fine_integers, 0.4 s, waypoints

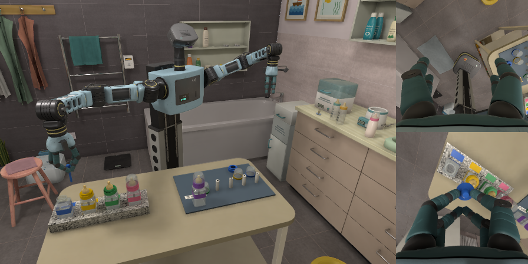R 232 -737 262, 1 2 -100, 1 100 2, 16, tips 19 -10 131, 19 22 131, -19 7 130, -19 -5 130. L 428 363 369, 0 0 -100, 52 -86 0, 112, tips 19 66 131, 19 -66 131, -19 -66 131, -19 66 131. Base. Camera 1104 -968 757, -62 66 -42, 73 69 0
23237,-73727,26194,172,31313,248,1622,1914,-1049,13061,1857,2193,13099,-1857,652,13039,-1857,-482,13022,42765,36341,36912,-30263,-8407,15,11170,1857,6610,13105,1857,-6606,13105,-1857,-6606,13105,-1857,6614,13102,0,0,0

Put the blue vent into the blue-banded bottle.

20774,-77896,20405,187,31398,3,172,1895,-135,12673,1857,848,12673,-1857,-450,12510,-1857,614,12427,42787,36293,36926,-30263,-8407,24,11170,1857,6610,13104,1857,-6606,13105,-1857,-6606,13105,-1857,6614,13101,-1,8,-2
